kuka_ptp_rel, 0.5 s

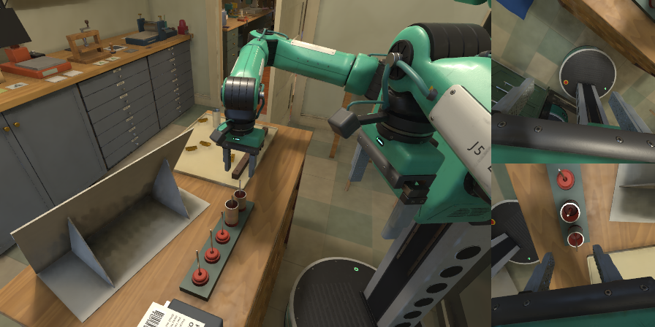R joints 98 29 -93 109 -83 88 14, 519 -65 178, 0 1 -100, 91 -42 -1, 57. L joints 111 54 -72 136 124 -104 88, 332 210 330, 0 0 -100, 0 -100 0, 110. Torso joints 648. Base. Camera 556 487 614, -8 -80 -60, -100 7 3

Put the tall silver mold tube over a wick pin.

R: PTP_REL {A1 -0.63, A2 17.34, A3 -1.00, A4 10.48, A5 -1.84, A6 0.15, A7 -6.82}
L: PTP_REL {A1 -0.28, A2 0.17, A3 -0.15, A4 0.24, A5 -0.36, A6 0.19, A7 -0.08}
SET_torso({t1 2.6})
